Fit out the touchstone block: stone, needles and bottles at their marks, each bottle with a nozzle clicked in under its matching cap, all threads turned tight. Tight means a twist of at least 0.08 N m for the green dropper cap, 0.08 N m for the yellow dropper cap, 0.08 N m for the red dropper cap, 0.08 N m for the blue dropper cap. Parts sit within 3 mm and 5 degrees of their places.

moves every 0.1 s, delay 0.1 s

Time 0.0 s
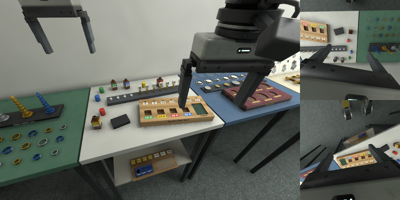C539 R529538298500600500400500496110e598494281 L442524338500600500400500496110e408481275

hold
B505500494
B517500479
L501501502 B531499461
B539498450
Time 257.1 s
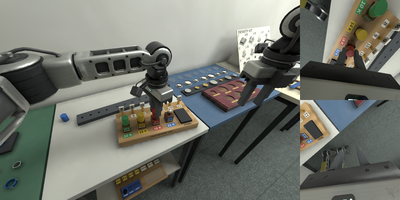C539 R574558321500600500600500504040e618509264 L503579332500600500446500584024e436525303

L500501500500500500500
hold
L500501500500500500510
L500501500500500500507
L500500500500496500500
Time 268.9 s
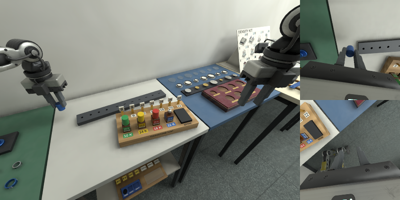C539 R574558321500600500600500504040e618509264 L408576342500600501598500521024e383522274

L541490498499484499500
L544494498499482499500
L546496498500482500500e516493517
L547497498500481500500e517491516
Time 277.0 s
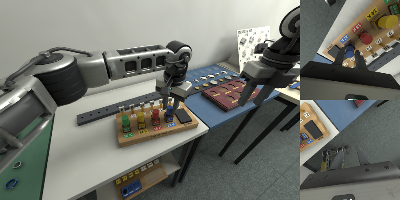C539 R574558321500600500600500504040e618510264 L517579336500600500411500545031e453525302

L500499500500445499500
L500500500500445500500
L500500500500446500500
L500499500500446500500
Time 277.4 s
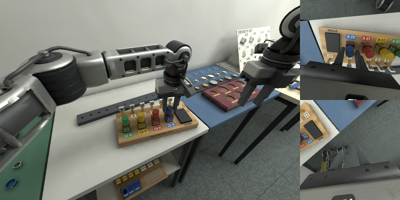C539 R574558321500600500600500504040e618510264 L517579336500600500407500464031e453524302

L500499500500445500500
L500500500500445500500
L500500500500446500500
L500500500500446499500
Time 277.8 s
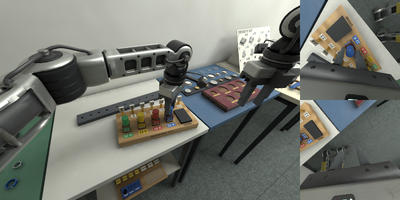C539 R574558321500600500600500504040e618510264 L517579336500600500463500407031e453524302

L500500500500445499500
L500500500500445500500
L500500500500446500500
L500500500500446500500
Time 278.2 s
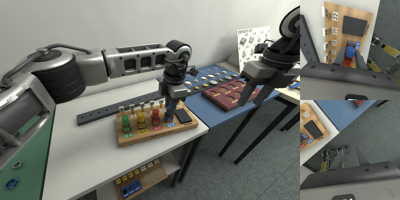C539 R574558321500600500600500504040e618510264 L517579336500600500544500410031e453523302

L500500500500445500500
L500500500500449500500
L500500500500469500500
L500500500500489500500
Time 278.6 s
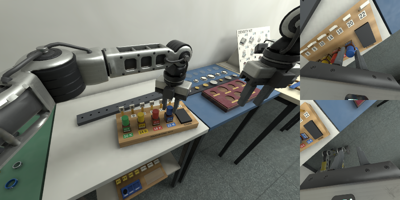C539 R574558321500600500600500504040e618510264 L517579336500600500594500465031e453523302

hold
L500500500500500500490
hold
hold
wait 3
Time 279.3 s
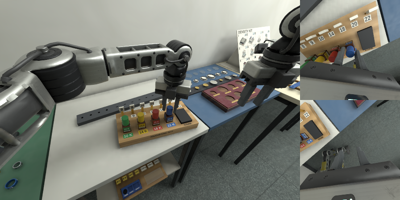C539 R574558321500600500600500504040e618510264 L517579336500600500595500469030e453523302

hold
hold
L500500500500504500496
L500500500500524500500
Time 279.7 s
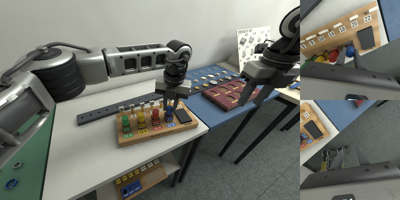C539 R574558321500600500600500504040e618510264 L517579336500600500594500467024e453523302

L500500500500544500500
L500500500500553500500
L500500500500554500500
L500500500500555500500
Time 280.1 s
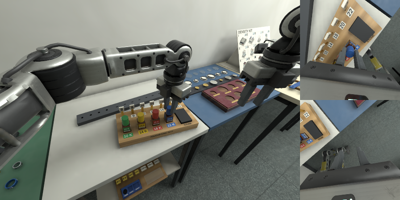C539 R574558321500600500600500504040e618510264 L517579336500600500548500412024e453523302

L500500500500555500500
L500500500500555500500
L500500500500555500500
L499501500500555500500
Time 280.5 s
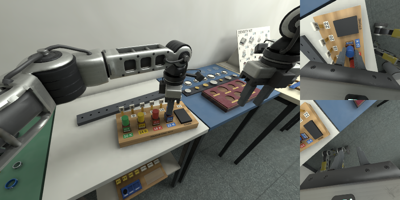C539 R574558321500600500600500504040e618510264 L517579336500600500466500406024e453524302

L499501500500554501500
L500500500500554501500
L500501500500555500500
L500501500500555500500
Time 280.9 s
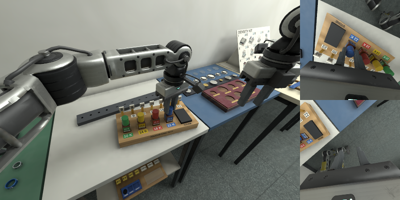C539 R574558321500600500600500504040e618510264 L517579336500600500408500461024e453525302

L500501500500555500500
L500501500500555501500
L499501500500555501500
L499501500500555500500
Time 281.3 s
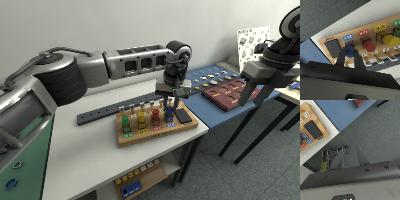C539 R574558321500600500600500504040e618510264 L517579336500600500409500542024e453525302

L499501500500551500500
L500501500501532500500
hold
hold
